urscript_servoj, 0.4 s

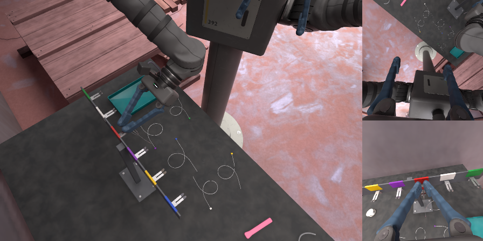R joints 127 15 -124 116 -153 109 93, 594 -131 327, 77 -42 -49, -47 -88 1, 5. L joints 136 35 -80 104 -100 147 -157, 313 133 549, 0 0 -100, 0 -100 0, 124. Camera 839 131 931, -46 -19 -87, -39 92 1
servoj([2.2160, 0.2535, -2.1655, 2.0316, -2.6672, 1.9059, 1.6221]) # right
rq_move(244) # right
servoj([2.3819, 0.6150, -1.3895, 1.8096, -1.7434, 2.5648, -2.7347]) # left
rq_move(0) # left

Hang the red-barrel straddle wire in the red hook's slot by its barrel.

servoj([2.1994, 0.2573, -2.1775, 2.0218, -2.6838, 1.8936, 1.6291]) # right
rq_move(255) # right
